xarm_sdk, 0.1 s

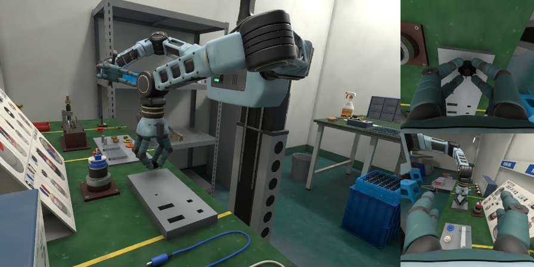R 449 -240 288, 2 100 -7, 98 -1 20, 112, tips 19 -66 131, 19 66 131, -19 66 131, -19 -66 131. L 441 84 63, 0 0 -100, -99 -10 0, 13, tips 19 15 131, 19 -15 131, -19 -15 131, -19 15 131. Base. Camera 680 663 323, -55 -79 -26, -83 55 6
right.set_servo_cartesian([448.6, -239.5, 287.7, 108.8, -77.7, 160.2])
right.set_gripper_position(850)
right.move_thumb(18.6, -65.8, 131.2)
right.move_index(18.6, 65.7, 131.2)
right.move_middle(-18.6, 65.7, 131.2)
right.move_ring(-18.6, -65.7, 131.2)
left.set_servo_cartesian([441.4, 84.4, 63.4, -179.9, -0.2, -84.1])
left.set_gripper_position(100)
left.move_thumb(18.5, 14.8, 130.7)
left.move_index(18.6, -14.5, 130.9)
left.move_middle(-18.6, -14.7, 130.6)
left.move_ring(-18.6, 15.5, 130.7)
base.move(0.0, 0.0, 0.0)

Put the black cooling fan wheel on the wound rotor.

right.set_servo_cartesian([448.6, -239.5, 287.7, 109.0, -77.6, 160.0])
left.set_servo_cartesian([469.3, 80.2, 110.7, -180.0, -0.2, -80.0])
left.set_gripper_position(0)
left.move_thumb(18.3, 12.5, 130.3)
left.move_index(18.6, -10.4, 129.6)
left.move_middle(-18.6, -10.3, 129.3)
left.move_ring(-18.6, 10.8, 129.2)
base.move(0.1, 0.0, 0.0)
